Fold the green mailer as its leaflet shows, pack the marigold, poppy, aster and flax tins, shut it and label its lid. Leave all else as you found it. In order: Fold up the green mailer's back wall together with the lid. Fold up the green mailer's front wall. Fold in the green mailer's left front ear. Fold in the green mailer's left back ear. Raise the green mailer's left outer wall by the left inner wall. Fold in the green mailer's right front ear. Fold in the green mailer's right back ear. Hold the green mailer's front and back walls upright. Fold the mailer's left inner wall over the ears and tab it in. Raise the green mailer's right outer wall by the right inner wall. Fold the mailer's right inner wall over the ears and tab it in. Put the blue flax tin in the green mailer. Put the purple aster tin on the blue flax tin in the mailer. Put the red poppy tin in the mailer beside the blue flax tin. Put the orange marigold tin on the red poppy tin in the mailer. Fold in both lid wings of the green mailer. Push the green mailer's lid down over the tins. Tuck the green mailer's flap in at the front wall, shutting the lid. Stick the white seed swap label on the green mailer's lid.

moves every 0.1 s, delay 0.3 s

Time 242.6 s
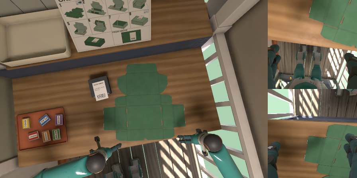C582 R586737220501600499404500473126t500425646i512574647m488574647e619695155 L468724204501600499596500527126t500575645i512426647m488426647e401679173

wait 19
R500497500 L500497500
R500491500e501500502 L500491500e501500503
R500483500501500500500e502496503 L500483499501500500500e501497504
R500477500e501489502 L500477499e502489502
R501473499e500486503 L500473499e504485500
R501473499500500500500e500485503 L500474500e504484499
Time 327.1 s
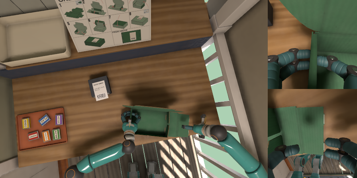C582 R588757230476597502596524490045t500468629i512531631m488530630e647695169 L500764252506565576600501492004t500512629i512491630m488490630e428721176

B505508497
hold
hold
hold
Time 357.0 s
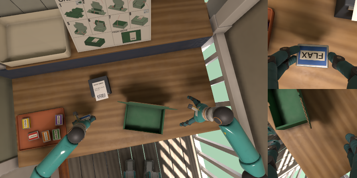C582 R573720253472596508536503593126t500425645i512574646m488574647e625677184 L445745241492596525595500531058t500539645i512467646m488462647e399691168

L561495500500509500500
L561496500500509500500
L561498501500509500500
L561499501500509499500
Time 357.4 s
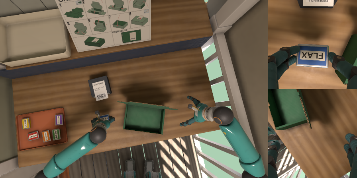C582 R573720253472596508536503593126t500425645i512574646m488574647e625677184 L468743241495597525598500519058t500539645i512467646m488462647e412694181

L561499500500509499500
L561499500500509500500
L561499500501509500500
L561500500501509500500
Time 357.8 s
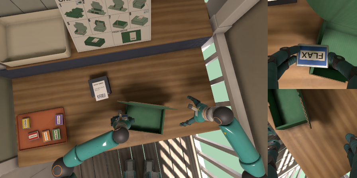C582 R573720253472596508536503593126t500425645i512574646m488574647e625677184 L498743242499597526600500504058t500539645i512467646m488462647e430697192

L557508500500508500500
L550519500500507499500
L531538500500505499500
L512550501
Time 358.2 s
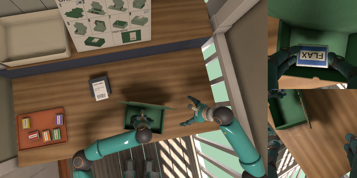C582 R573720253472596508536503593126t500425645i512574646m488574647e625677184 L524745242502597525600500491058t500539645i512467646m488462647e452697198

L501546500
L499530500
L499514500
hold
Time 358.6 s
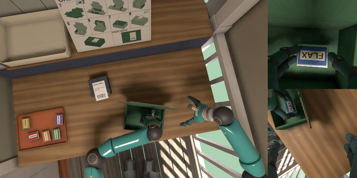C582 R573720253472596508536503593126t500425645i512574646m488574647e625677184 L530762242503597525599500488058t500539645i512467646m488462647e459706198

L499506500
hold
Rt500505500i500495500m500496500 Lt500489498i500505500m500511498
Rt500512500i500487500m500488500 Lt500496500i500502500m500504500
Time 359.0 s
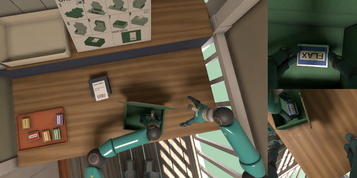C582 R573720253472596508536503593126t500425645i512574646m488574647e625677184 L530764242503596527599500488058t500539645i512467645m488462647e459707197

Rt500512500i500488500m500488500 Lt500501500i500499500m500499500
Rt500510500i500489500m500489500 Lt500502500i500498501m500498500
Rt500507500i500489500m500489500 Lt500503500i500496501m500497500
Rt500505500i500488500m500489500 Lt500504500i500495501m500496500
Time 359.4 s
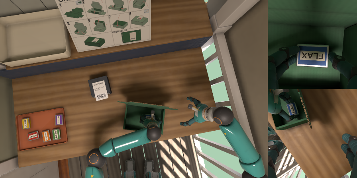C582 R573720253472596508536503593111t500435646i512563647m488563647e625677184 L530765242503596526599500488060t500541646i512467645m488461647e459707197

Rt500505500i500489500m500489500 L499503501t500507500i500486502m500493500
Rt500506500i500488500m500489500 Lt500504500i500484502m500495500
R500499500t500508500i500488500m500489500 Li500490501
Rt500509500i500488500m500488500 L500499500500500500500i500498500
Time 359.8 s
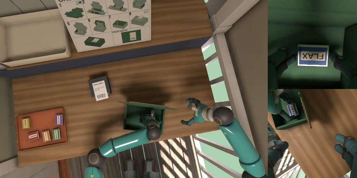C582 R573720253472596508536503593087t500444646i512548647m488549647e625677184 L530766242503597526599500488073t500547646i512458646m488455647e459708197

Rt500509500i500495500m500489500 Li500502500
Rt500509500i500495500m500495500
Rt500509500i500496500m500496500
Rt500509500
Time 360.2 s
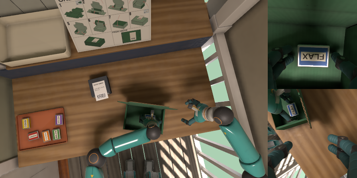C582 R573720253472596508536503593065t500454646i512537647m488535647e625677184 L530766242503597526599500488077t500547646i512453647m488454647e459707197

Rt500502499i500497499m500496499
Rt500509498i500491498m500491498
Rt500502500i500498500m500499500
Rt500509499i500495500m500496500
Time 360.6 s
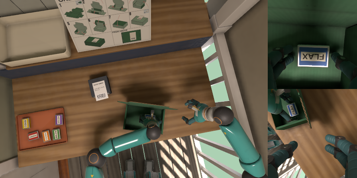C582 R573720253472596508536503593053t500462646i512533647m488533647e625677184 L530766242503597526599500488077t500547646i512453647m488454647e459707197

Rt500500501i500504501m500505501
hold
L500495500
L500473500
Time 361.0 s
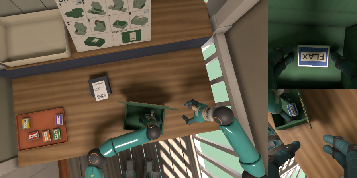C582 R573720253472596508536503593045t500468645i512530646m488530646e625677184 L530766242503597526599500488077t500547646i512453647m488454647e459707197

L497452500500499500500
L485449499500495500500
L471459499499490500500
L455477500498484499500
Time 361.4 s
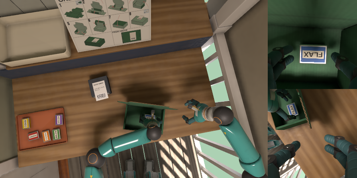C582 R573719253472596508536503593049t500467646i512532647m488533647e625677184 L529751242503597526599500489077t500547646i512453647m488454647e458702198

L444493501498480498500
L439500500499478499500
L439500500499478499500
L439501500498478499500
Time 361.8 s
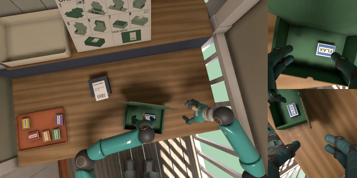C582 R573720253472596508536503593049t500467646i512532647m488533647e625677184 L508743242498597524599498515077t500547646i512453647m488454647e444697197

L439501500498478499500
L439501500499478499500
L439502500499478499500
L439504500498478499500
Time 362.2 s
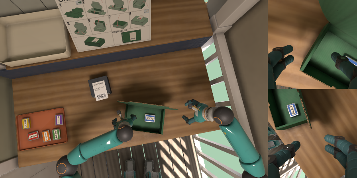C582 R573720253472596508536503593049t500467646i512532647m488533647e625677184 L484743242493597521590497543077t500547646i512453647m488454647e425696190

L439505500498478499500
L440506500499478499500
L440507500499478499500
L440509500498478499500
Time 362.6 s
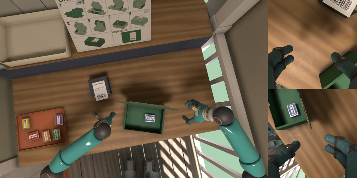C582 R573720253472596508536503593049t500467646i512532647m488533647e625677184 L457745241489598516571497571077t500547646i512453647m488454647e410695180

L440509500498478499500
L440510500499478500500
L440509500499479500500
L440509500499479499500
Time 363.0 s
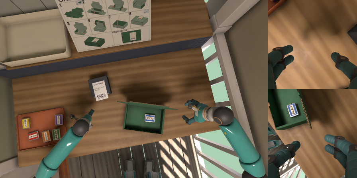C582 R573720253472596508536503593049t500467646i512532647m488533647e625677184 L430748241486599509543498590077t500547646i512453647m488454647e401694171

L440509500499478499500
L439510500499478499500
L444509500499480500500
L466506500500487500500
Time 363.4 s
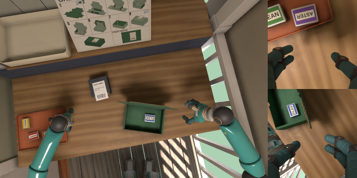C582 R573720253472596508536503593049t500467646i512532647m488533647e625677184 L404752240486599502511499599077t500547646i512453647m488454647e397693166

L489502500
L499500500500500501500
hold
hold
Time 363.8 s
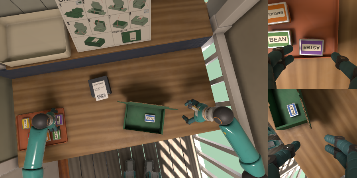C582 R573720253472596508536503593049t500467646i512532647m488533647e625677184 L388755240487599499491500600077t500547646i512453647m488454647e398694166

L501500500
hold
R500500499
hold
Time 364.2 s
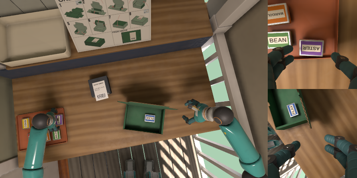C582 R573720253472596508536503593049t500467646i512532647m488533647e625677184 L388755240486599499491500600077t500547646i512453647m488454647e398694166

hold
hold
L500510501
L499520501
L499523501
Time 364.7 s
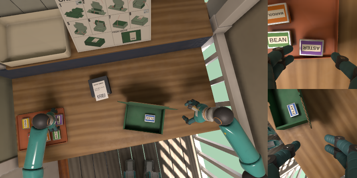C582 R573720253472596508536503593049t500467646i512532647m488533647e626677184 L388755240486599499491500600077t500547646i512453647m488454647e398694166

L500519500
L500515500
L500512500
L500507500
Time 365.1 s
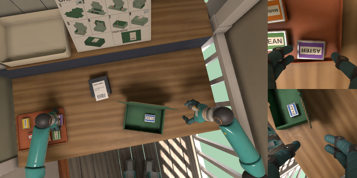C582 R573720253472596508536503593049t500467646i512532647m488533647e626677184 L388764241486599499491500600077t500547646i512453647m488454647e399698167

hold
hold
hold
hold
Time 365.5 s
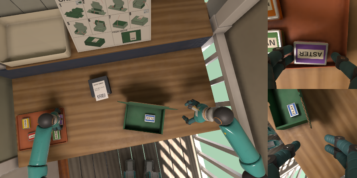C582 R573720253472596508536503593049t500467646i512532647m488533647e626677184 L388767240486599499491500600077t500547646i512453647m488454647e399699167

L500500499t500492500i500508500m500507500
Lt500489500i500511500m500511500
L500500499t500490500i500511500m500511500
Lt500498500i500502500m500501500
Lt500493499i500504499m500503499
Lt500488498i500508499m500507499
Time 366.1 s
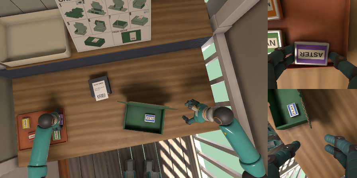C582 R573720253472596508536503593049t500467646i512532647m488533647e626677184 L388767240486599499491500600063t500540646i512460647m488460647e399699167

Lt500487498i500509499m500509499
L502496500t500485497i500512498m500512498
L510479500500503500500t500486498
L521462500500508500500
L539466500500514500500
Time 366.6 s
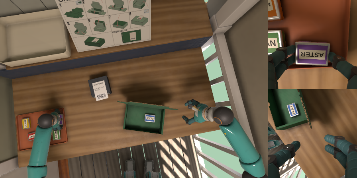C582 R573720253472596508536503593049t500467646i512532647m488533647e626677184 L389765240486599499492500600061t500539645i512461647m488461647e399699166

L553481500500519500500
L559489501499521500500
L561490501499522499500t500485497i500509499m500513498
L561490501500522499500
